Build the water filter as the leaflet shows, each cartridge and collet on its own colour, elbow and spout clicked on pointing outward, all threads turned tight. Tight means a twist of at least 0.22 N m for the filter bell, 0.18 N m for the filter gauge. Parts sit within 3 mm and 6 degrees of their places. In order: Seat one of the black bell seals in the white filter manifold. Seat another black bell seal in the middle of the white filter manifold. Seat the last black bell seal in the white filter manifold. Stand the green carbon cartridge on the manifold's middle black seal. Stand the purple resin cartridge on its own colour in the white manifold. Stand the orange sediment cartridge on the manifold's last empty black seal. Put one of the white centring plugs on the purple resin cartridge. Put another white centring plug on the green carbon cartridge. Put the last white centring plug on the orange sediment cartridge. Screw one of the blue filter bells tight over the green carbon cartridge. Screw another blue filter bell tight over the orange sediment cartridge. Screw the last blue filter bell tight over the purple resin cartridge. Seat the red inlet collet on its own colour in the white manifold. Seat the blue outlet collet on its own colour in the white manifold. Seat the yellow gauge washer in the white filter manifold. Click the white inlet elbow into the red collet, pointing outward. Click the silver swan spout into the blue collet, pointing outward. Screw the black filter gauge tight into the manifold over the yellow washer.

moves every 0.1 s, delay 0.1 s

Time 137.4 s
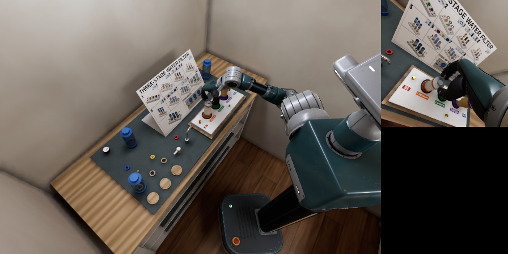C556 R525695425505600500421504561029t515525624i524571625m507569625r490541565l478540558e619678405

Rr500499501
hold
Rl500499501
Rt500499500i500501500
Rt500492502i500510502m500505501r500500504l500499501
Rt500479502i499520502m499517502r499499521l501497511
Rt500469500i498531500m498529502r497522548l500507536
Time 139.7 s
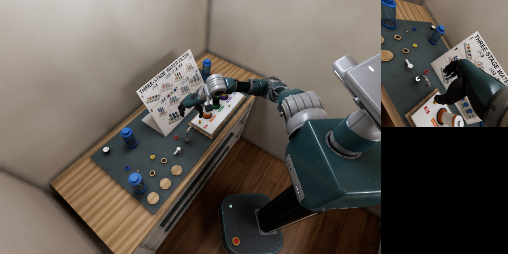C556 R500692394504600502401504511070t515505624i521589625m504590625r488590621l472592608e598670418

R462499451499475502500e453492504
R461499451499475501500e448501495
R461499451499475501500e447510486
R461500451499475501500e448516478
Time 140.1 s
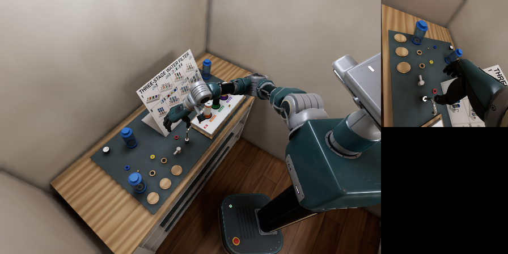C556 R485692376503600502403503477070t515504624i521589625m504590625r488590621l472592608e578666420

R462499451499475502500
R462498450498475501500
R462498451498475501500
R462499451499475501500
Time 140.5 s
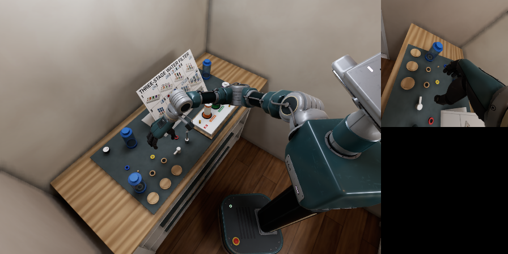C556 R469692357502600501416502446070t515504624i521589625m504590625r488590621l472592608e556671410

R463499451499476501500
R463499451499476501500
R463499452499476501500
R465500455499477501500
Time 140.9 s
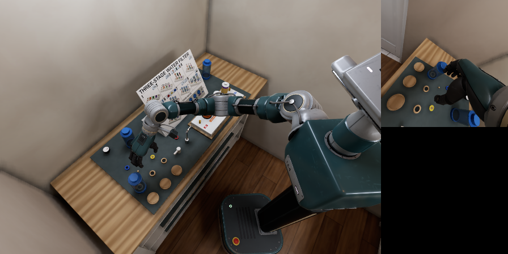C556 R454692337502600501439501421070t515504624i521589625m504590625r488590621l472592608e536671394

R469502459499479501500
R477506469500484501500
R488511483500491501500
R497511494
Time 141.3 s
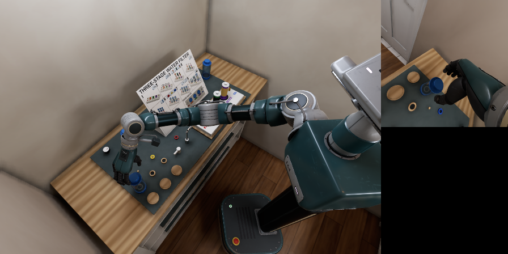C556 R442694323501600500462501408070t515504624i521589625m504590625r488590621l472592608e521666377

R501508499
hold
hold
R501499499
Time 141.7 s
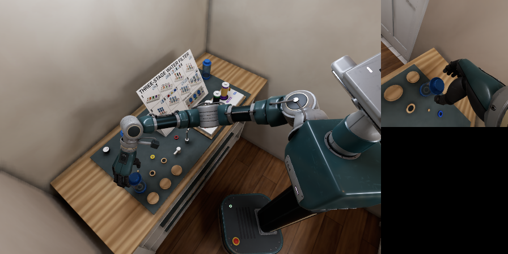C556 R442697322501600500463500407070t515504624i521589625m504590625r488590621l472592608e521666375

hold
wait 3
R503499499
hold
hold
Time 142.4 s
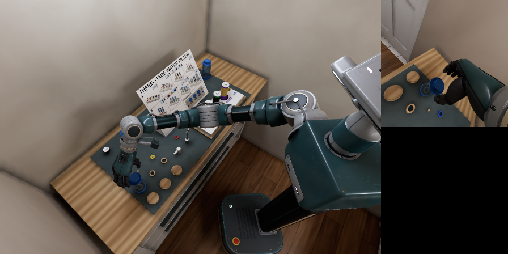C556 R442697322501600500462500407070t515504624i521589625m504590625r488590621l472592608e521666376

hold
R503506499
R505514498
R505523499
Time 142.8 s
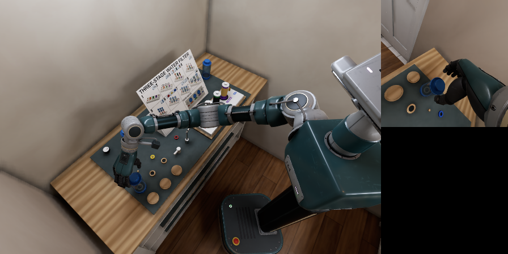C556 R443698322501600500462500407070t515504624i521589625m504590625r488590621l472592608e521667376

R503526499t500503500i500498500m500497500r500497500l500498501
R501524499t500505500i500495500m500495500r500494500l500495501
R501517498t500505500m500495500
R501509499t500505500i500495500m500495500r500495500l500495500
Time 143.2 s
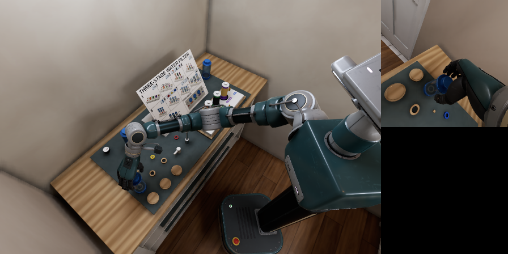C556 R443708322501600500462500407062t515508624i521585625m504586626r488585621l473587609e524671375

Rt500505500i500495500m500495500r500495500l500496500
Ri500495500m500495500r500495500l500496500
Rt500504500i500495500m500500499r500495500l500495500
Rt500499500i500495500m500501500r500495500
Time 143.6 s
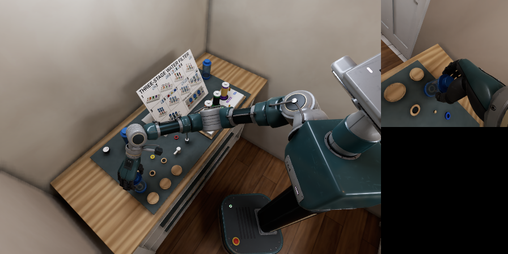C556 R443709322501600500462500407054t515512624i521580625m504582626r488580621l473583609e524671375

Ri500495500r500495500l500496500
Rt500504500i500498500m500499500r500497500l500497500
Rt501514498i500495499m500496499
Rt501524497i500492499m500494499
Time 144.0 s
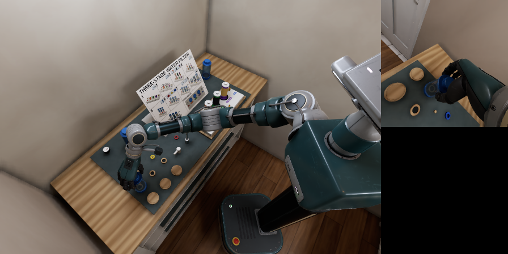C556 R443709322501600500462500407053t515512624i521577626m504582625r488575621l472578609e524671375

Rt501524496i500489498m500494499r500497500
Rt501523496i500487498m500492499l500498500
R501494499i499486498m500491499l500497500
R501486499r500496499
